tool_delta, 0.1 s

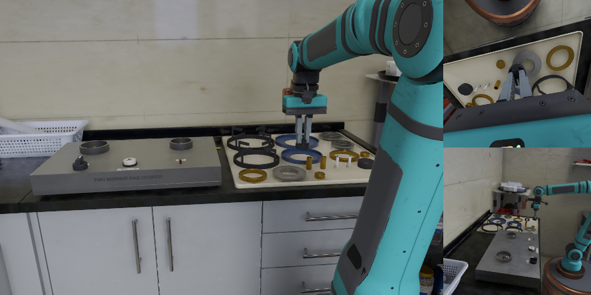R 225 273 937, 1 100 0, -100 1 -8, 11. Camera 402, 0 30 95, 100 2 0

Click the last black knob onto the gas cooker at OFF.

R502582493499500499489
